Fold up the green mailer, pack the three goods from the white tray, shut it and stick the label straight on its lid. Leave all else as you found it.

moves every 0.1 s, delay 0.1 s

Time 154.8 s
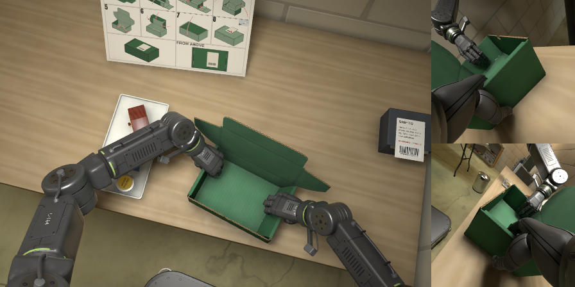C572 R540796300499600500412499547036t513518604i517567605m503567605r490571602l477564591e589724229 L493802332500600501417500556003t514472603i516456605m505457605r489458602l477459591e421736303

Rt500505500i500494500m500495500r500499500l500497500
Rt500506499i500494499m500495499r500498500
Rt500507499i500492499m500494500l500497500
Rt500507498i500492499m500493499l500497500
Rt500507498i500491499r500498500l500497500
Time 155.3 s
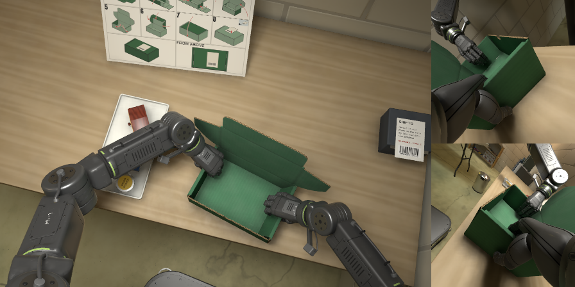C572 R540796300499600500412499547024t513526603i517563605m503563605r490569602l477560591e589724229 L493802332501600501417500556003t514472603i516456605m505457605r489458602l477459591e421736303

Rt500508498i500490499m500493499l500497500
Rt501508498i500490498r500498500
R500503500t501510497i500489498m500492498r500498500l500498500
R500507500t501512496i500488497m501492498r500498500l500497500
R500511500t501513496m501492498r500498500
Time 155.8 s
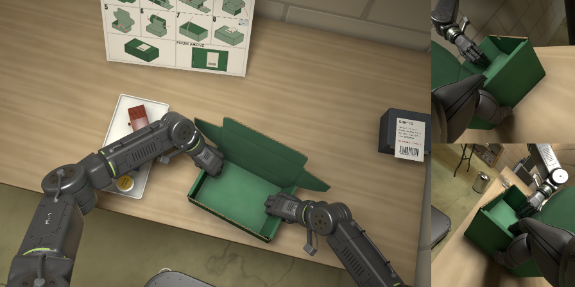C572 R540796301499600500412499547021t513527603i517560605m503561605r490566602l477557591e589724229 L493802332500600501417500556003t514472603i516456605m505457605r489458602l477459591e421736303

R501513499t501515495i500488497r500497500l500499500
R501514499t501516494m500492498
Rt501517494i500487497m500491498r500497500l500499500
Rt501518493r500497500
Rt502519493i499486497r500497500
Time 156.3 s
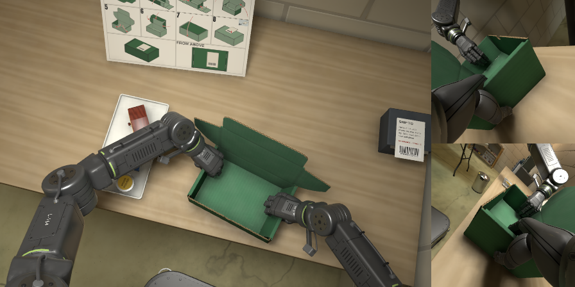C572 R539797301499600501412498547020t513526603i518559605m503560605r490563602l477556591e588725229 L493802332500600501417500556003t513472603i516456605m505457605r489458602l477459591e421736303

Rt502520492m500491498r500497500
Rt502521492i499485496r500497500
R501515499t502522491i500484496m500490498r500497500
R501520499t502523491r500496499
R502525499t503524490i500483496
R502528499t503526489i499483495m500490498r500496499l500498500
R502528498
